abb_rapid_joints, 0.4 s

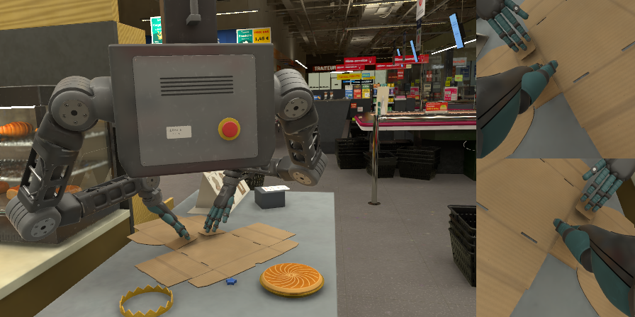R joints 35 29 -45 78 63 -88 -88, 512 -197 855, 14 -26 -95, -44 85 -30, 28, tips 56 104 74, 26 141 101, 4 154 102, -17 145 98. L joints 19 30 -52 111 35 -80 -8, 372 75 857, -15 30 -94, -44 84 33, 30, tips 55 -104 75, 27 -143 97, 4 -154 98, -17 -145 98. Torso joints 454. Base. Camera -894 128 1344, 95 -24 -17, -25 -97 -4
T_ROB_R: MoveAbsJ [35.4,28.8,-44.7,77.9,63.0,-87.9,-87.7], vmax, fine, tool0;
T_ROB_R: g_MoveTo 28.2;
T_ROB_R: Set_thumb [55.6,104.0,74.5];
T_ROB_R: Set_index [26.3,140.5,100.7];
T_ROB_R: Set_middle [4.2,153.8,101.6];
T_ROB_R: Set_ring [-17.5,144.7,97.7];
T_ROB_L: MoveAbsJ [18.7,30.1,-51.6,110.7,35.4,-79.8,-7.5], vmax, fine, tool0;
T_ROB_L: g_MoveTo 30.1;
T_ROB_L: Set_thumb [55.2,-103.8,74.8];
T_ROB_L: Set_index [26.6,-143.3,96.7];
T_ROB_L: Set_middle [4.1,-154.5,98.2];
T_ROB_L: Set_ring [-17.4,-145.0,97.7];
Set_torso [454.1];
Set_base [0.0,0.0,0.0];

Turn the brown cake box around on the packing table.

T_ROB_R: MoveAbsJ [41.0,33.2,-42.0,83.4,65.3,-96.7,-85.3], vmax, fine, tool0;
T_ROB_R: g_MoveTo 27.5;
T_ROB_R: Set_thumb [55.6,103.7,73.8];
T_ROB_R: Set_index [26.6,143.4,96.9];
T_ROB_R: Set_middle [4.4,153.1,102.7];
T_ROB_R: Set_ring [-17.6,144.0,97.5];
T_ROB_L: MoveAbsJ [20.4,36.4,-46.2,124.2,42.6,-91.4,-3.9], vmax, fine, tool0;
T_ROB_L: g_MoveTo 30.2;
T_ROB_L: Set_thumb [55.2,-103.9,74.7];
T_ROB_L: Set_index [26.5,-143.4,96.6];
T_ROB_L: Set_middle [4.0,-154.0,100.0];
T_ROB_L: Set_ring [-17.5,-144.9,97.8];
Set_base [0.0,0.1,0.0];
